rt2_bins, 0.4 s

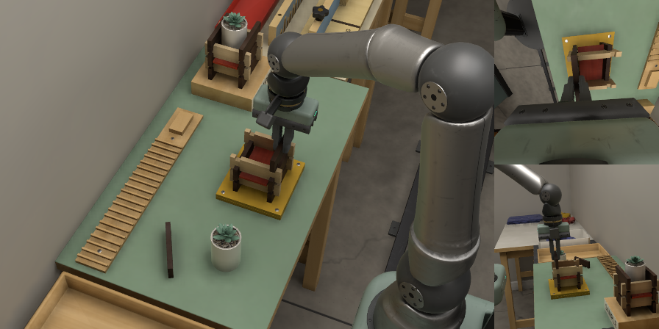R 371 -196 135, 0 0 -100, 100 -1 0, 8. Camera 113 688 1135, 23 -61 -76, -93 -37 2

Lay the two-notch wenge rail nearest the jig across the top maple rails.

0 128 129 124 128 128 128 254
